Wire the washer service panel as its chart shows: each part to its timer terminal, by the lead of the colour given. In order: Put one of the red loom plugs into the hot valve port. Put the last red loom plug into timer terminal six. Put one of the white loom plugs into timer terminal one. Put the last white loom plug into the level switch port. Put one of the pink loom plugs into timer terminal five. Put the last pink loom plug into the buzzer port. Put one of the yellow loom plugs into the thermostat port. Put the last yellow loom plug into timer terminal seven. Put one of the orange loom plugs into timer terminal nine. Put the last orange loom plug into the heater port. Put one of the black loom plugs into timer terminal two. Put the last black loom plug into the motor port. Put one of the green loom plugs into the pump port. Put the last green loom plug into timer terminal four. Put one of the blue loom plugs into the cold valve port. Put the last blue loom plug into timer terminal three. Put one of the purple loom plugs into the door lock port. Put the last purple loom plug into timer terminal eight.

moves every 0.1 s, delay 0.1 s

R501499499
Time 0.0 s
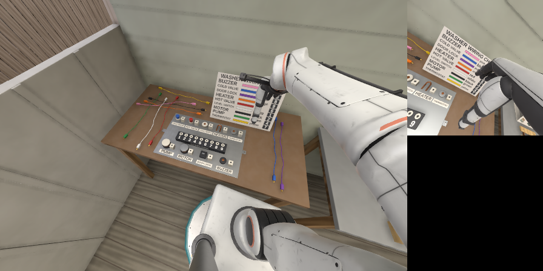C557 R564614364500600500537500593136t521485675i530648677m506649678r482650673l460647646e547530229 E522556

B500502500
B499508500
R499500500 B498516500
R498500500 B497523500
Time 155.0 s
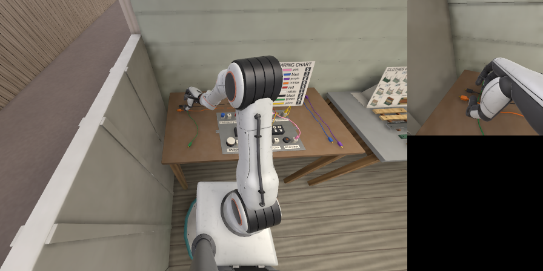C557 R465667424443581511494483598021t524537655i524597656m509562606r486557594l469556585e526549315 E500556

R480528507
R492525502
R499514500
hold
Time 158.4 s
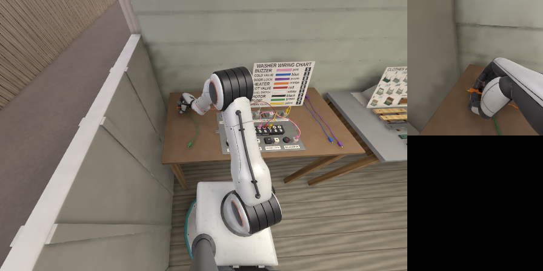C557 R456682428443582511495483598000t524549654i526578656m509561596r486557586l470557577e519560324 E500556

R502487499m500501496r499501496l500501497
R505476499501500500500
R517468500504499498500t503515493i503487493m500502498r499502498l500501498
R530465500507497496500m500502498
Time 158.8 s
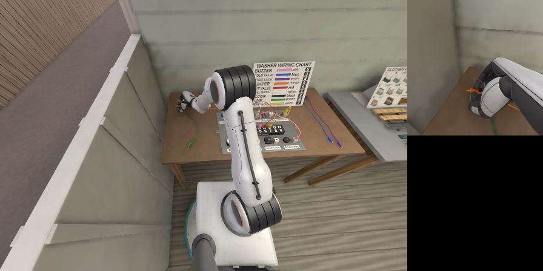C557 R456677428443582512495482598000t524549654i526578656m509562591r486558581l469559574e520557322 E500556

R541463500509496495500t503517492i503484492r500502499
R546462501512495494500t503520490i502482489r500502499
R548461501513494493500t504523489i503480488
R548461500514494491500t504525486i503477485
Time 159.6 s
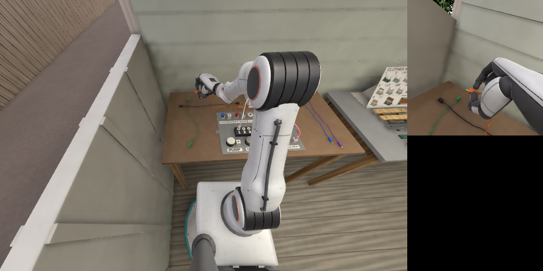C557 R494644431458583536473451583001t524549655i526578657m509564589r486561580l469559572e538540304 E500556

R548464500517492485500
R549466500518492484500
R553473500517492483500
R556480499515493483500
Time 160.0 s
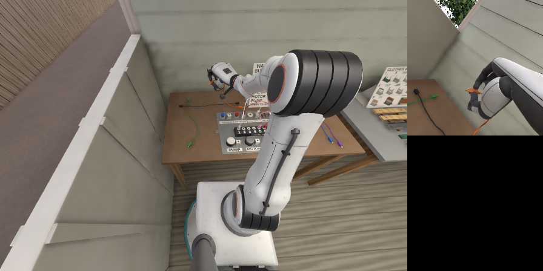C557 R516628432472579555452439563001t524549655i526578657m509564589r486561580l469559572e544536296 E500556

R557490491513493482500
R557497481511493482500
R554500471509493482500
R551501464508493482500
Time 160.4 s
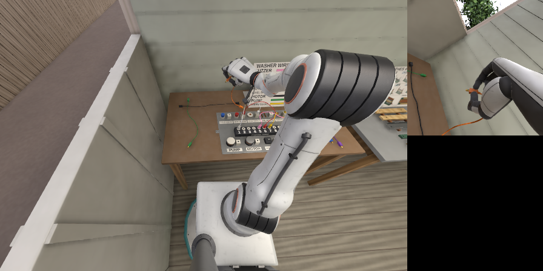C557 R541622429485571568430443544001t524549655i526578657m509564589r486561580l469559572e550535292 E500556

R548501461507493483500
R547501460506494483500
R548502460506494483500
R547502459506494483500
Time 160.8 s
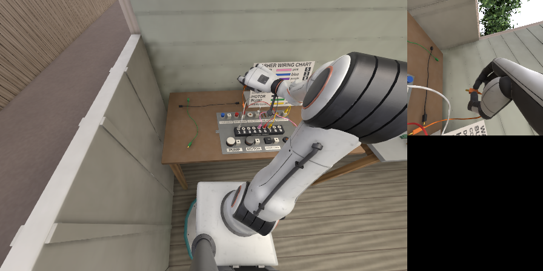C557 R563622413495564577414459529001t524549655i526578657m509564589r486561580l469559572e553533284 E500556

R548502459505494484500
R547503460504495485500
R548506461503495485500
R546511462501495487500
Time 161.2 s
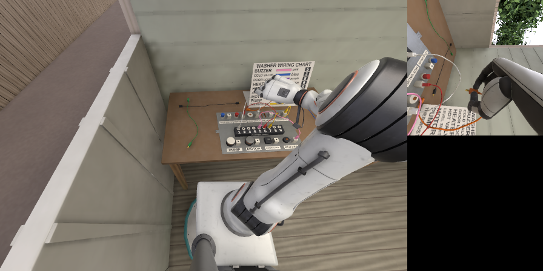C557 R581622398502557582405476519001t525549655i526578657m509564589r486561580l469559572e556532278 E500556

R545521464500495490500t506528484i505476484
R541533468498494493500
R536544473497493495500
R531550477497492498500
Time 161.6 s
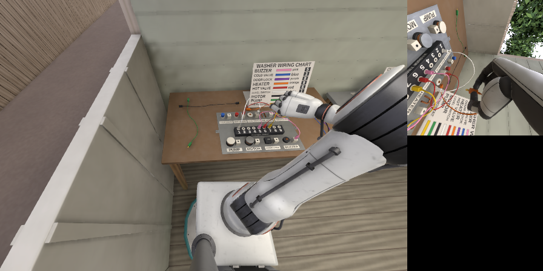C557 R601628382504553585401492510001t525549655i526578657m509564589r486561580l469559572e565534279 E500556

R528553479498492500500
R526555481498493501500
R519556489496498503500
R513552500495502505500
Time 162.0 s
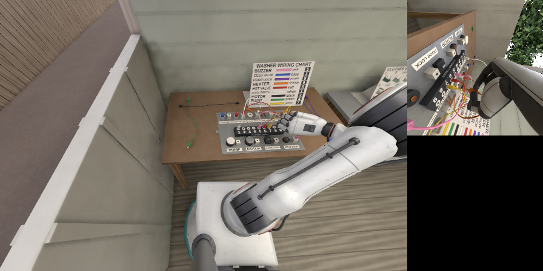C557 R614650372494555584400493497001t526549655i526578657m509564589r486561580l469559572e586546286 E500556

R512537517497502502500
R514520533500500497500
R512507534501498495500
R508502526501498496500t502529484i505473483
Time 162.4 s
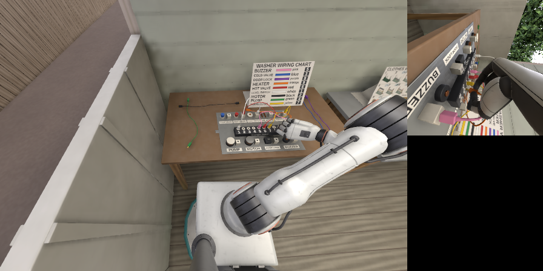C557 R621670378491557582401490496001t526549655i526578657m509564589r486561580l469559572e597558294 E500556

R504500514501500497500
Rt502527485i505475484
Rt503525487i504476485r500500499
Rt503521490i503480488m500501498r500501498l500501498
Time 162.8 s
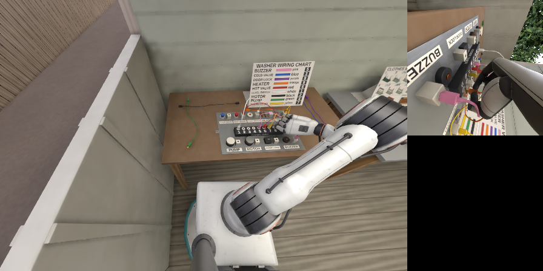C557 R624671385492556582400494495001t524549655i527578658m509564589r486561580l469559572e598562297 E500556

Rt503517492i503484490r499501497
Rt502515493i502485492m500500499r499501499l500500499
Rm500499501l501499501
R498499500
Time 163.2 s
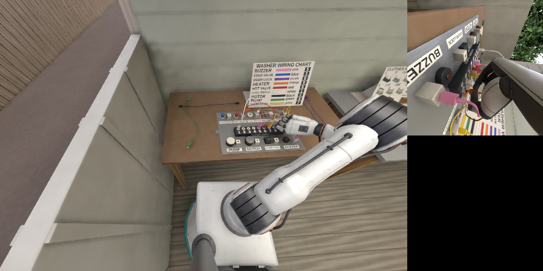C557 R624671385492556582400494495001t523549655i526578658m509565587r485562578l468560570e598561297 E500556

hold
R498499499
Rm500500501r500500501
hold
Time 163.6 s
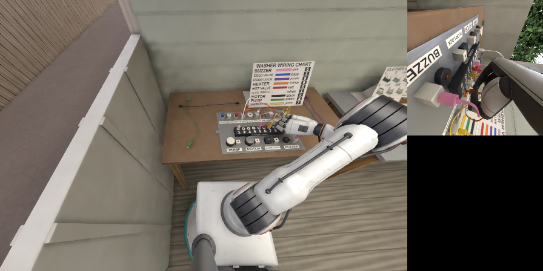C557 R624671385492556582400494495001t523549655i526578658m509564588r485562578l468560571e598561297 E500556

hold
R499484500
R499468500
R499457499t503518492i504483490
R499452499t503517493i503484491
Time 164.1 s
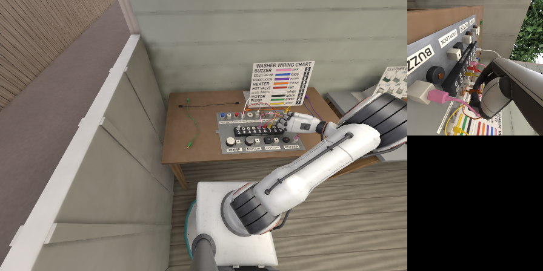C557 R624664385493556582400494495001t523549655i526578658m509564589r485562579l469559572e595557296 E500556

R499443499502500498500t503519491i504482489
R498439500504499495500t504522489i505479487
R497439503506499493500t504525487i505477485
R497442510507498491500t505527485i506475483
